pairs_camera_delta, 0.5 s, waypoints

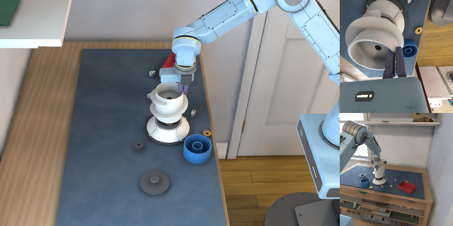R 44 -73 1495, -4 72 69, 99 -7 13, 3. Base. Camera 1158, 4 -72 -69

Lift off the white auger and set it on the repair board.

position x=+13 y=-37 z=-77 rotation rx=+0.3 ry=-0.1 rz=+0.0 grip=-3 | base forward=+0 left=+0 turn_left=+0.0
